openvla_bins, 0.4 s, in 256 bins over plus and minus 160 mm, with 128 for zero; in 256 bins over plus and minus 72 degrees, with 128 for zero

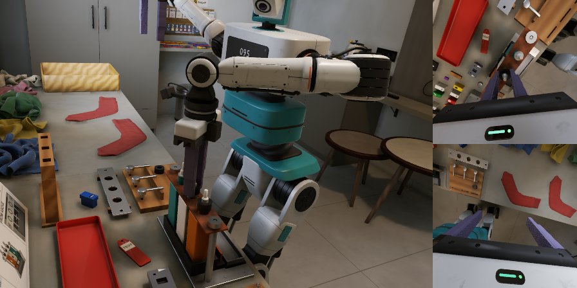R -217 -371 1213, -10 91 40, -54 -39 75, 128. L -51 93 799, -11 91 40, 38 -33 87, 30. Base. Camera 1362, 10 -91 -40

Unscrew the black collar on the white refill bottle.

128 128 128 128 128 128 255 128 128 128 128 128 128 82 128 128 128
